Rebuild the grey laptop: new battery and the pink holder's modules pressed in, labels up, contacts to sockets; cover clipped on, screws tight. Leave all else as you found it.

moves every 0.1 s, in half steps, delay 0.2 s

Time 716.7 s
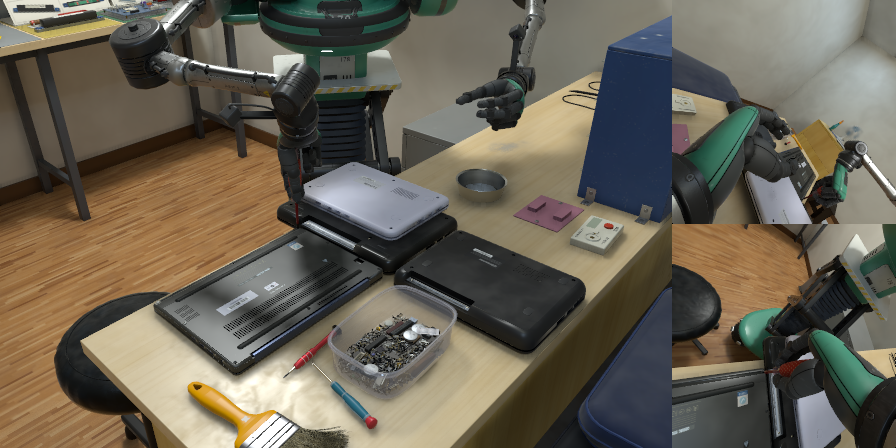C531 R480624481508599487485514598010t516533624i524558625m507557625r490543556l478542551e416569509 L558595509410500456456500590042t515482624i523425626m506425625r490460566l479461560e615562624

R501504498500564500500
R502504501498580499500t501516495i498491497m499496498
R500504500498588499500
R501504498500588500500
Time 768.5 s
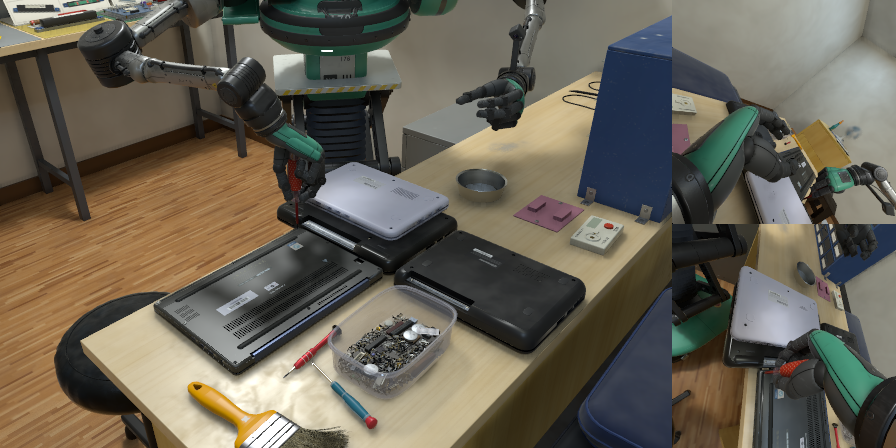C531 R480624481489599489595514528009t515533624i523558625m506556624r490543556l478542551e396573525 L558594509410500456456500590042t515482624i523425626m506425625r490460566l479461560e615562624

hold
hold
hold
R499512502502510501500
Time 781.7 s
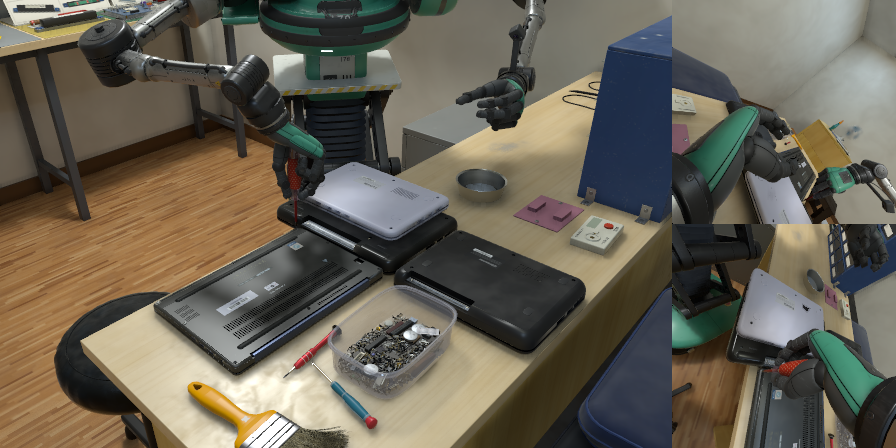C531 R480623481488598486590517540009t520533624i524559625m506555625r490543556l478542551e398571523 L558594508410500456456500590042t515482624i523425626m506425625r490460566l479461560e615562624

hold
hold
R499488502
R498478499500506500500t500512497
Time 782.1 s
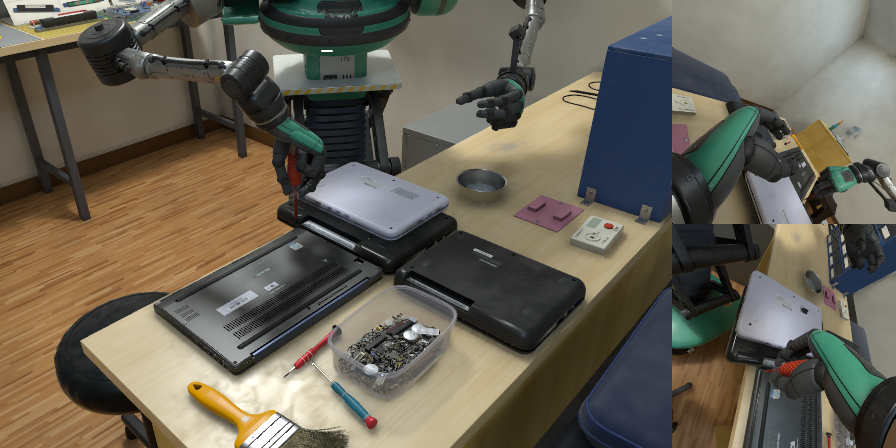C531 R480622481488598486590517540010t518533624i524559625m506556624r490543556l478542551e398571523 L558594508410500456456500590042t515482624i523425626m506425625r490460566l479461560e615562624

R490482490500538500500
R480494476499574502500
R461500459499592502500t500513496m500498500
R447500442498594499500t500514495e467480528
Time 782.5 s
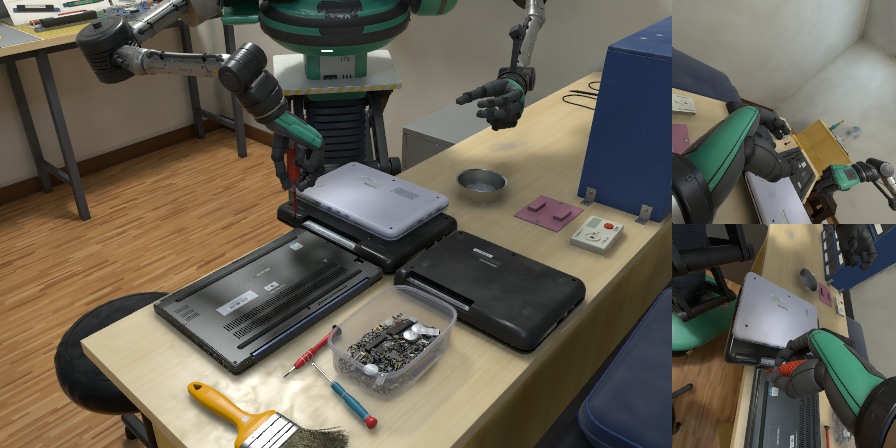C531 R479619480486598488594517530010t518533624i524559625m506556624r490543556l478542551e396570523 L558594508410500456456500590042t515482624i523425626m506425625r490460566l479461560e615562624

R436498430498594499500t500516495i498490497m500497499
R432498425499596502500m500496498
R433504428500596503500i498489496
R439508433499594502500
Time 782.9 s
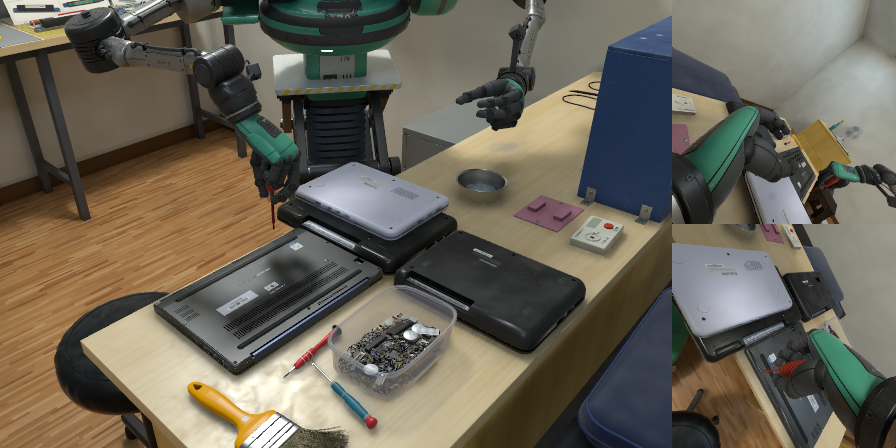C531 R469619469481598499592517465010t517533624i524559625m506556625r490543556l478542551e390567529 L558594509410500456456500590042t515482624i523425626m506425625r490460566l479461560e615562624

R452508448499594502500
R468508466500588503500
R484504482499558502500
hold
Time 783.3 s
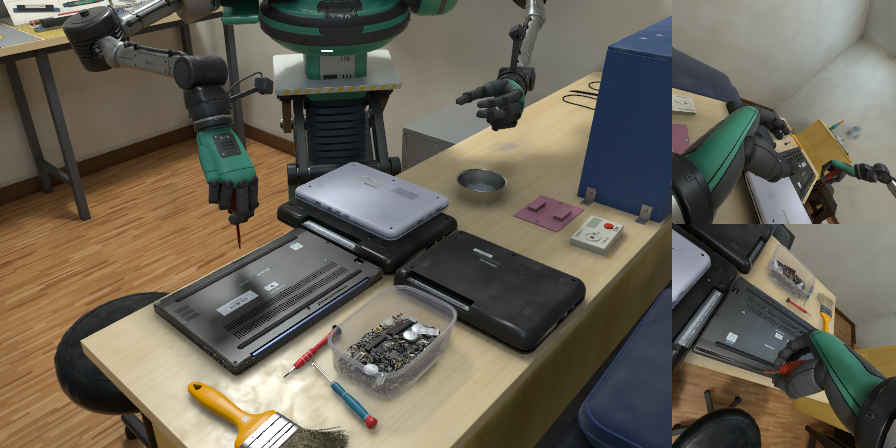C531 R456620457484598512548518414009t517533624i525559625m506556625r490543556l478542551e390567529 L558595508410500456456500590042t515482624i523425626m506425625r490460566l479461560e615562624

R500500500
hold
Rt499516495i497490497
hold
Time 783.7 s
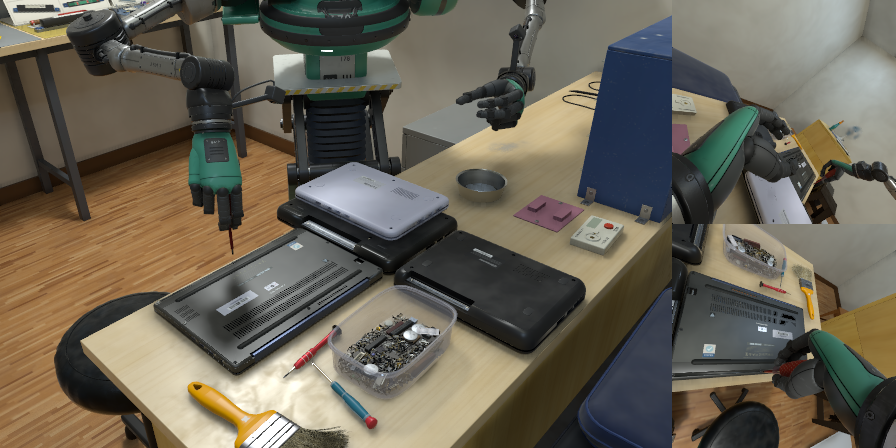C531 R454620454487598515524518405009t517533624i525559625m506556625r490543556l478542551e391568528 L558594508410500456456500590042t515482624i523425626m506425625r490460566l479461560e615562624

Re499488494
Re495468491
Re495460491
Re496458492
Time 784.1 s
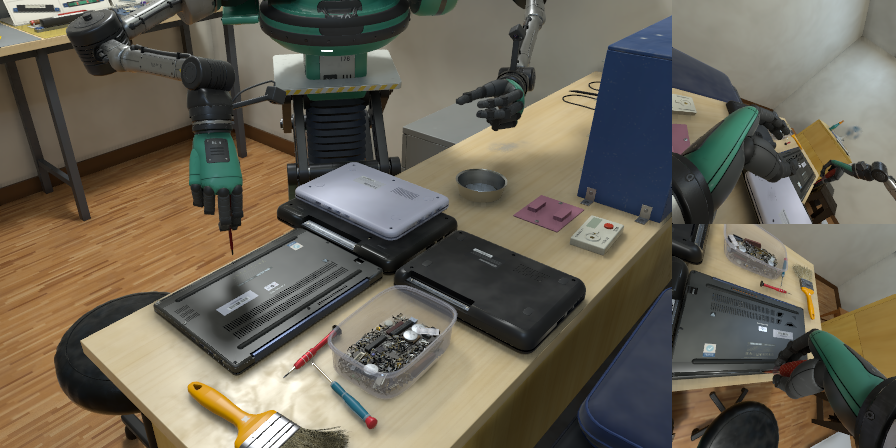C531 R454621454487598515525518405010t516533624i524559626m506556625r490543556l478542551e391567528 L558595508410500456456500590042t515482624i523425626m506425625r490460566l479461560e615562624

Re498456490
Re500458490
Re502462491
R500498500e501458493
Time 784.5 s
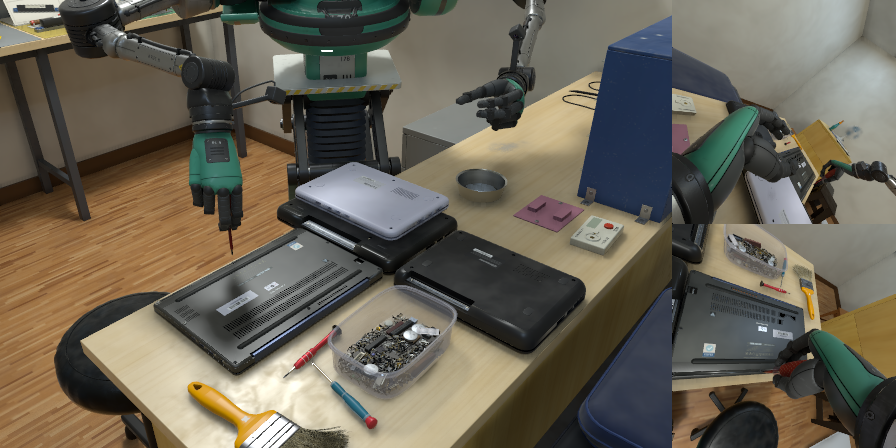C531 R454621454486598515525518405010t516533624i524559626m506556625r490543556l478542551e390558526 L558594509410500456456500590042t515482624i523425626m506425625r490460566l479461560e615562624

Re505460491
Re508460491
R500498500
hold
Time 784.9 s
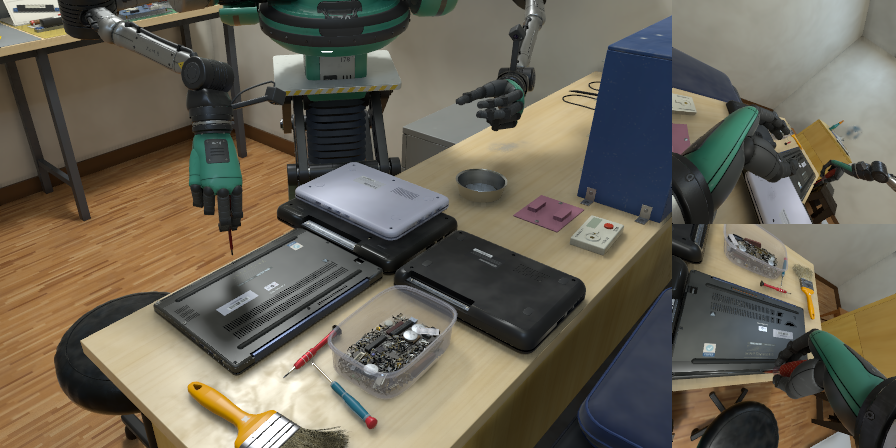C531 R454621454487598515525518405010t516533624i524559626m506556625r490543556l478542551e390550524 L558595508410500456456500590042t515482624i523425626m506425625r490460566l479461560e615562624

hold
R500498500502500501500
hold
hold
